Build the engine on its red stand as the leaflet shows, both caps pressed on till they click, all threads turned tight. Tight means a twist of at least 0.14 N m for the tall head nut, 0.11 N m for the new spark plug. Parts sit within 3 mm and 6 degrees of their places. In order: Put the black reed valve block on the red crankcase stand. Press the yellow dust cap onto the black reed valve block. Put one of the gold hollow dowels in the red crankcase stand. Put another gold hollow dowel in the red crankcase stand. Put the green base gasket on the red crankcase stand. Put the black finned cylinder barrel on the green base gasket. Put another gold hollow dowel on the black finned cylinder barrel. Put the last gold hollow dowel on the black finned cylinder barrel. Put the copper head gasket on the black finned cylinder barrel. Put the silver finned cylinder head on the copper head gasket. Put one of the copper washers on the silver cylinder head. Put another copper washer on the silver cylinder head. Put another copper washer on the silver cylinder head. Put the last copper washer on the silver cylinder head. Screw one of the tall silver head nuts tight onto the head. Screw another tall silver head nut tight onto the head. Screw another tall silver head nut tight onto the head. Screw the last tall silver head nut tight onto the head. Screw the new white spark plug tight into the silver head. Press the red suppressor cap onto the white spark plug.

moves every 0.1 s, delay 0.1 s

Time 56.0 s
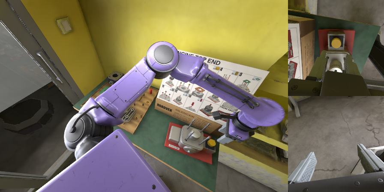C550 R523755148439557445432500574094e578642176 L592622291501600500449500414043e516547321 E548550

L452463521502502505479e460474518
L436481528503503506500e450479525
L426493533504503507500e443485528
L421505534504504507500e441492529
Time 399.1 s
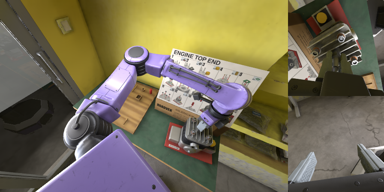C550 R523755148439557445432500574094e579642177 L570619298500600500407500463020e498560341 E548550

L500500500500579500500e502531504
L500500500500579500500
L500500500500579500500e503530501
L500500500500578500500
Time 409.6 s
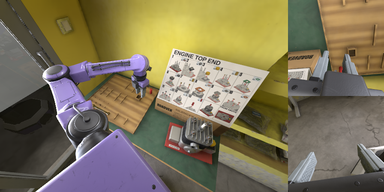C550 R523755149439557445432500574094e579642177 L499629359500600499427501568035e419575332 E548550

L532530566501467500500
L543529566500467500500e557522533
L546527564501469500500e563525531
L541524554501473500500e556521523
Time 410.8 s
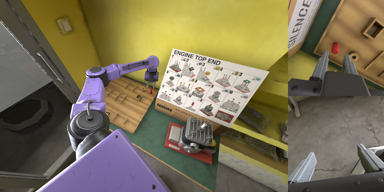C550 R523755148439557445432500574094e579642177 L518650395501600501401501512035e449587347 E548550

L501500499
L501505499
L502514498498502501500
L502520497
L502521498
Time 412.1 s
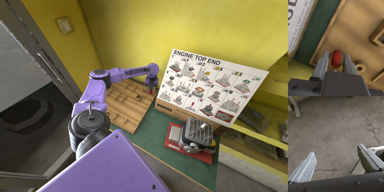C550 R523755149439557445432500574094e579642177 L519663394500600500401500513035e451590347 E548550

hold
hold
L500501500499500501466
hold
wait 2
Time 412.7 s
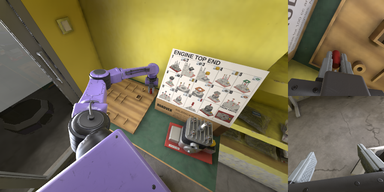C550 R523755148439557445432500574094e579642177 L518663394500600500401500513020e451590347 E548550

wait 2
L500484500
L499469499e495493500
L495460493499501500500
L488461483
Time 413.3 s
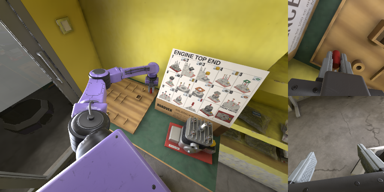C550 R523754148439557445432500574094e579642176 L518660394500600500401500513019e450589347 E548550

L477466468
L468469455
L459469443499501501500
L456468436
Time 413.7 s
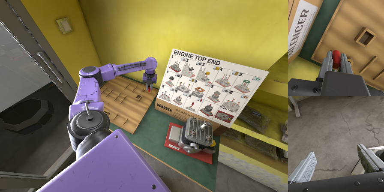C550 R523755148439557445432500574094e578642177 L513648386500600500401500514019e440584344 E548550

L459467433499501501500
L467467433499501501500
L487468436
L509468440
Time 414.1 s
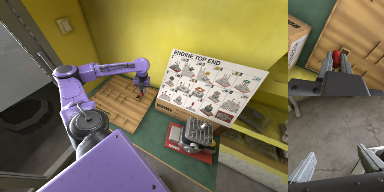C550 R523755148439557445432500574094e579642177 L500637366500600500401500515019e422577335 E548550

L533468444499501501500
L550467447499502500500
L561467448499502500500e556511534
L565467449e569512536
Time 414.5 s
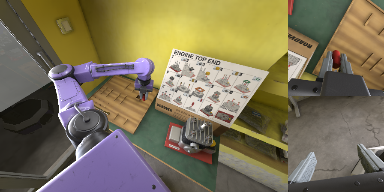C550 R523755148439557445432500574094e579642177 L507627348499600500401500516019e424576336 E548550

L566467449e578505534
L566467449500501500500e583498527
L566466449e585488518
L566466449500501500500e587482510
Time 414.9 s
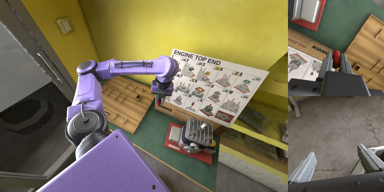C550 R523754148439557445432500574094e579642177 L527616331499600499401499517019e447578347 E548550

L566466450e586477501
L566467450500501499500e584474492
L565467451500501499500e579471484
L563469452e574472477
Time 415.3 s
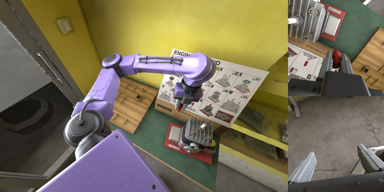C550 R523755148439557445432500574094e578642177 L549605316498600500402499518019e475572349 E548550

L554472458500501499500e562476475
L544480466
L529495478
L516509488499501499500
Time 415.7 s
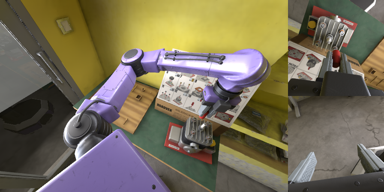C550 R523755149439557445432500574094e578642177 L567596302498600500402498519019e497563342 E548550

L507513496
L502510499
hold
hold
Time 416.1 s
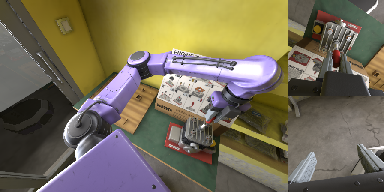C550 R523755148439557445432500574094e578642177 L571599298499600499402499520019e501564340 E548550

hold
hold
L499506501501499499500
L499513501
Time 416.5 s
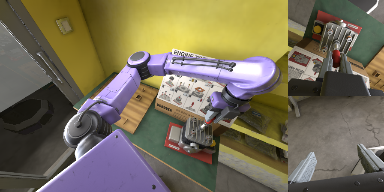C550 R523755148439557445432500574094e578642177 L571599298499600499402499520019e501565340 E548550

L498519500
L499521500e499518503
L499520500
L500519500
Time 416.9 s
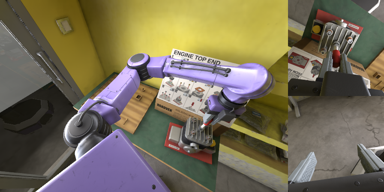C550 R523755148439557445432500574094e578642177 L571604298500600500402500519019e501568341 E548550

L500516500
L500513500
L500509500
L500509500
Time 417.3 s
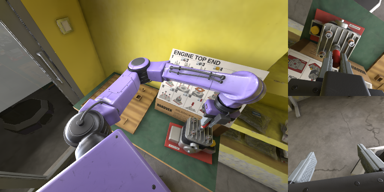C550 R523755148439557445432500574094e579642177 L571609298500600500402500519019e501572341 E548550

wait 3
L500506501
L500503500
L500500500
L500497500
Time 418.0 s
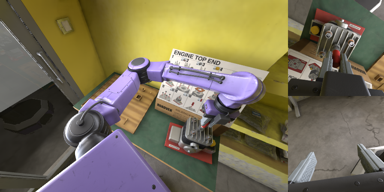C550 R523755149439557445432500574094e579642177 L571609299500600501402500519019e501572341 E548550

L500496500
hold
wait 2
L500498500
L500500500500500500511
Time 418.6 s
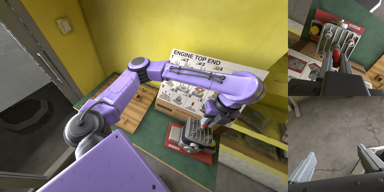C550 R523755148439557445432500574094e579642177 L570609298500600501402500519019e500571341 E548550

hold
L500501500
hold
hold
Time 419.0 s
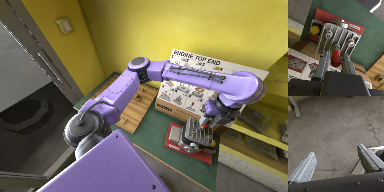C550 R523755148439557445432500574094e578642177 L571609298500600501402500519030e501571341 E548550

hold
hold
L500485500e499493500
L499471501e500483498
L494464503e495479500
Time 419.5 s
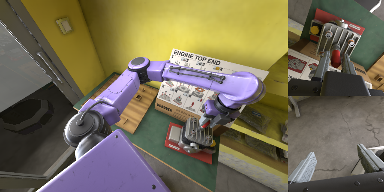C550 R523755148439557445432500574094e578642177 L571609298500600501402500519030e501571341 E548550

L486468505
L475477510
L465485515500500500540
L455490519500500500540
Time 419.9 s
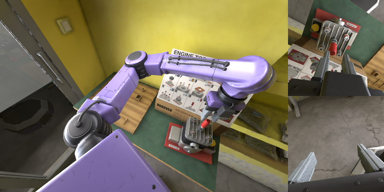C550 R523755149439557445432500574094e578642177 L567598300500600501402500519030e497564342 E548550

L448491521500500500540e449497516
L445491522500500501524e443499515
L445491522e443500511
L448492521e445500507
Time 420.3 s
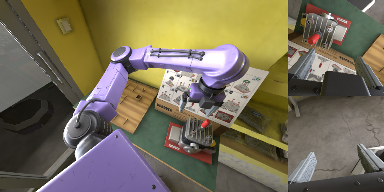C550 R523755148439557445432500574094e578642177 L552595306501600501402501519094e482563347 E548550

L454493519500500501500
L465494514
L476496510
L486498505
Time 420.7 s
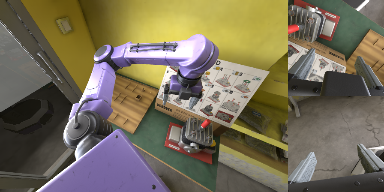C550 R523754148439557445432500574094e579642177 L537592312501600501402501519094e466563349 E548550

hold
hold
hold
hold
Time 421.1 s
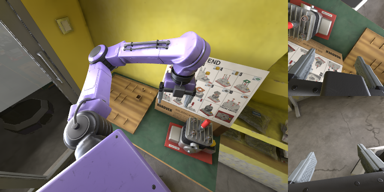C550 R523754148439557445432500574094e579642177 L534592314500600501402500519094e462563348 E548550

hold
hold
hold
hold
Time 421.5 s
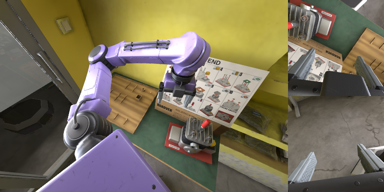C550 R523754148439557445432500574094e579642177 L534592314500600501402500519094e462563348 E548550

hold
hold
hold
hold
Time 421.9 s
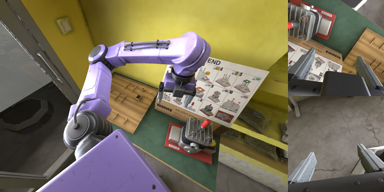C550 R523754148439557445432500574094e579642177 L534592314500600501402500519094e462563348 E548550

done
